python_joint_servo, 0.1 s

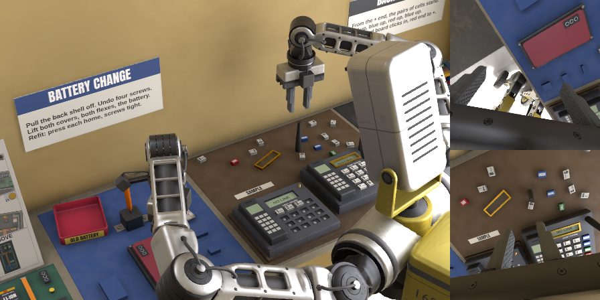R joints 121 45 -107 79 -70 100 -120, 492 -284 171, 0 0 -100, -46 -89 0, 34. L joints 132 56 -110 100 -65 101 -110, 410 280 187, 0 0 -100, 45 -89 0, 110. Torso joints 222. Base. Camera -405 1052 1235, 52 -61 -60, -77 -64 -1
right.servo_j([2.111, 0.791, -1.861, 1.382, -1.218, 1.743, -2.096])
right.gripper.move(0.034)
left.servo_j([2.301, 0.973, -1.917, 1.748, -1.132, 1.764, -1.928])
left.gripper.move(0.110)
torso.move(0.222)
base.move(0.000, 0.000, 0.000)

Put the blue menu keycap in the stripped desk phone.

right.servo_j([2.058, 0.832, -1.897, 1.283, -1.272, 1.703, -2.210])
left.servo_j([2.303, 0.972, -1.916, 1.745, -1.131, 1.767, -1.928])
torso.move(0.221)
